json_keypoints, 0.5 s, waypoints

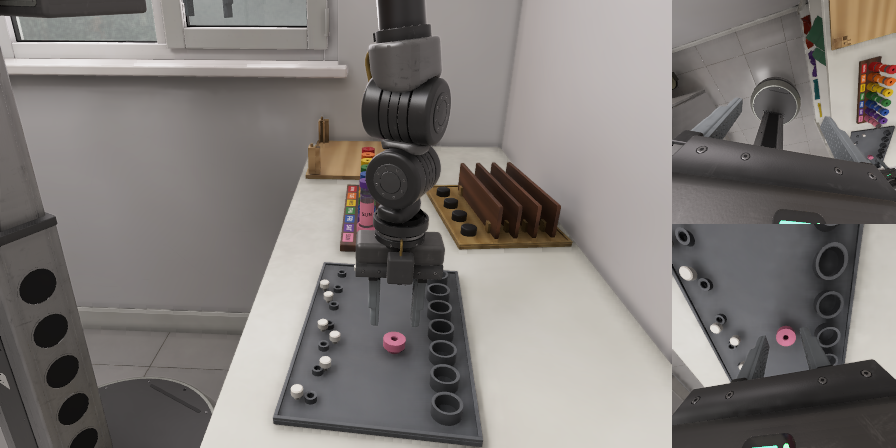R 65 -673 58, 0 0 -100, 47 -88 0, 45. L 457 10 418, 0 0 -100, 0 -100 0, 110. Camera -478 -911 473, 77 47 -42, 52 -85 0
{"right": {"points": [64.8, -673.3, 178.3, 49.9, -644.3, 58.4, 80.5, -701.2, 58.3]}, "left": {"points": [456.9, 9.9, 537.9, 456.9, -55.0, 417.9, 456.9, 75.0, 418.0]}}

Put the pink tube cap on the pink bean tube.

{"right": {"points": [55.6, -679.9, 165.6, 40.0, -651.2, 45.7, 70.8, -708.0, 45.5]}, "left": {"points": [457.3, 10.3, 537.6, 457.2, -54.6, 417.6, 457.3, 75.4, 417.7]}}
